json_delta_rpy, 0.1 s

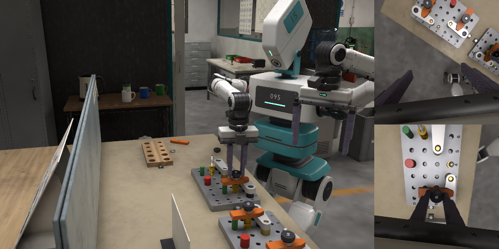R 520 87 954, 0 -1 -100, -78 63 0, 33. L 499 360 1126, 0 0 -100, 17 -99 0, 128. Base. Camera 1407 741 1476, -67 -68 -30, -71 70 0

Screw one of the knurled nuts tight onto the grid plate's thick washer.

{"right": {"rotation": {"roll": 0.0, "pitch": -0.1, "yaw": -3.0}, "grip": 0.00}}
